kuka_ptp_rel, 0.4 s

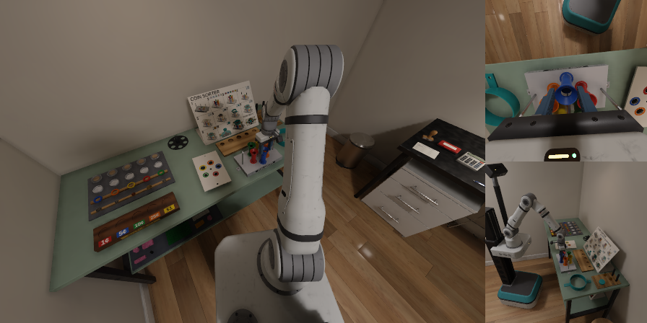R joints 7 32 108 0 40 -30, 565 -61 131, 0 0 -100, -40 92 0, 43. Torso joints 522. Base. Camera 0 139 748, 63 -9 -77, -14 -99 0

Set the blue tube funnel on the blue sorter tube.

PTP_REL {A1 -0.01, A2 1.04, A3 0.12, A4 0.00, A5 -1.16, A6 0.01}
GRIP(34.4)
